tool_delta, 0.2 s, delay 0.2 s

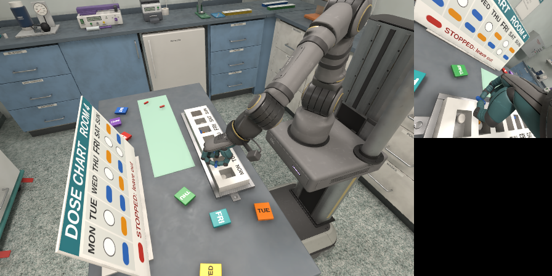R 13 470 408, -1 100 0, -97 -1 23, 0, tips 14 29 90, 16 45 92, 5 36 54. Base. Camera 536, -2 67 74, 100 2 0

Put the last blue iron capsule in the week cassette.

R490458532501500497501t501505497i501494497m500501499 B500500500
